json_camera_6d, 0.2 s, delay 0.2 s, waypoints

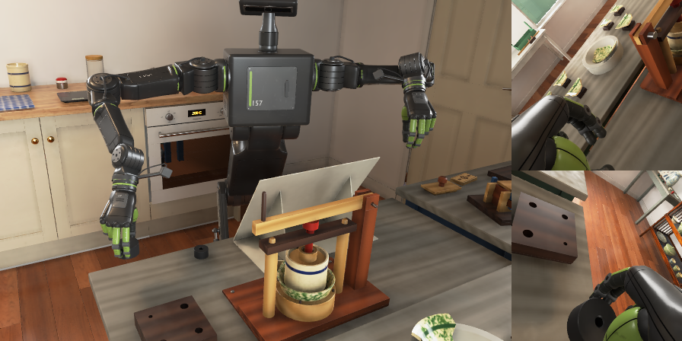R -321 190 1123, -3 93 38, -3 38 -93, 49, tips 16 14 124, 23 78 125, 5 79 125, -10 40 58, -21 40 53. L 436 -84 1269, -4 93 37, -5 -38 93, 32, tips 15 -24 124, 24 -70 125, 7 -71 125, -10 -40 66, -21 -39 59. Base. Camera 1483, 3 -93 -37
{"right": {"position": [-0.321, 0.190, 1.123], "rotation": [0.999, 0.036, -0.015, -0.027, 0.376, -0.926], "gripper": 0.049, "thumb": [0.016, 0.014, 0.124], "index": [0.023, 0.078, 0.125], "middle": [0.005, 0.079, 0.125], "ring": [-0.010, 0.040, 0.058], "little": [-0.021, 0.040, 0.053]}, "left": {"position": [0.436, -0.084, 1.269], "rotation": [-0.998, -0.015, -0.061, -0.051, -0.376, 0.925], "gripper": 0.032, "thumb": [0.015, -0.024, 0.124], "index": [0.024, -0.070, 0.125], "middle": [0.007, -0.071, 0.125], "ring": [-0.010, -0.040, 0.066], "little": [-0.021, -0.039, 0.059]}, "base": [0.000, 0.000, 0.000]}

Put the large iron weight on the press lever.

{"right": {"position": [-0.257, 0.109, 1.063], "rotation": [0.999, 0.035, -0.014, -0.026, 0.377, -0.926], "gripper": 0.035, "thumb": [0.017, 0.046, 0.116], "index": [0.022, 0.061, 0.122], "middle": [0.006, 0.062, 0.121], "ring": [-0.010, 0.041, 0.058], "little": [-0.021, 0.040, 0.053]}, "left": {"position": [0.436, -0.084, 1.270], "rotation": [-0.998, -0.016, -0.062, -0.051, -0.376, 0.925], "gripper": 0.032, "thumb": [0.015, -0.024, 0.124], "index": [0.024, -0.071, 0.125], "middle": [0.006, -0.071, 0.125], "ring": [-0.010, -0.040, 0.064], "little": [-0.021, -0.039, 0.059]}, "base": [0.001, 0.000, 0.000]}
